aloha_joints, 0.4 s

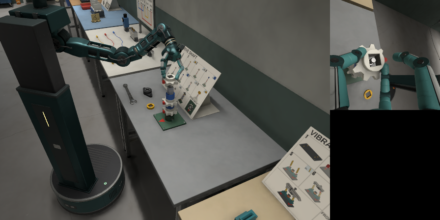R joints 74 69 62 -44 -92 147, 52 -598 287, -81 1 -59, -11 98 17, 45, tips 0 -52 153, 24 14 153, -11 6 154. Torso joints 586. Base. Camera -900 -857 839, 76 21 -62, 27 -96 1
[1.294, 1.200, 1.086, -0.771, -1.598, 2.563, 0.30, 0.000, -0.052, 0.153, 0.024, 0.014, 0.153, -0.011, 0.006, 0.154, 0.586, 0.000, 0.000, 0.000]

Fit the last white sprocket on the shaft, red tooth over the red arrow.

[1.292, 1.138, 1.125, -0.775, -1.563, 2.576, 0.20, 0.000, -0.043, 0.152, 0.024, 0.014, 0.153, -0.005, 0.002, 0.151, 0.586, 0.000, 0.000, 0.000]
